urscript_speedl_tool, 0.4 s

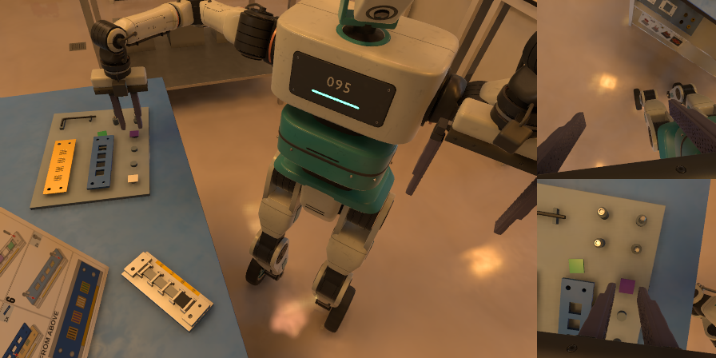R -342 687 813, 0 100 0, 97 1 24, 34. L 329 430 357, 0 100 0, -86 0 51, 128. Base. Camera 745, 5 74 67, 100 -7 0

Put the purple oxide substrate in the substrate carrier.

speedl(in_tool([0.000, 0.002, 0.054, -0.02, 0.01, 0.04]), a=5) # right
rq_move(187) # right
speedl(in_tool([0.000, 0.000, 0.000, 0.00, 0.00, 0.00]), a=5) # left
rq_move(0) # left
set_base([0.000, 0.000, 0.000])
